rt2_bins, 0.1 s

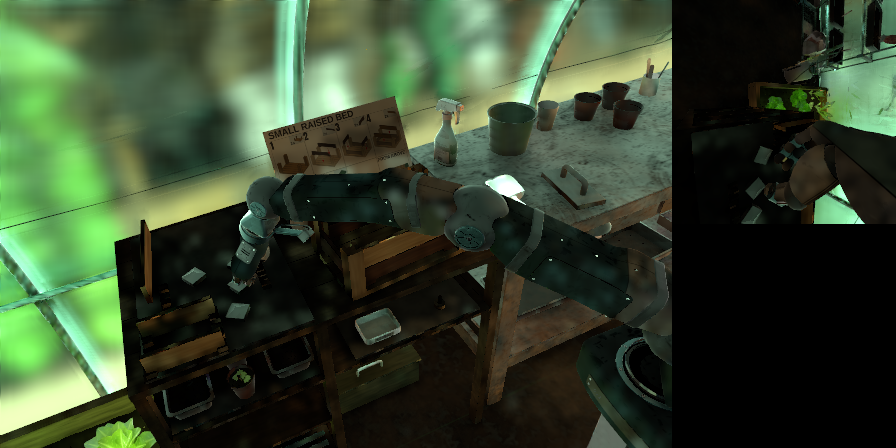R 608 -521 199, -17 -64 -75, 79 36 -49, 27, tips 15 26 124, 24 68 126, 6 68 126. Base. Camera 638 292 908, -20 -76 -62, -94 33 -10

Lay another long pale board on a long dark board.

0 128 128 128 128 128 128 182 128 128 128 128 128 128 128 128 128 139 128 126
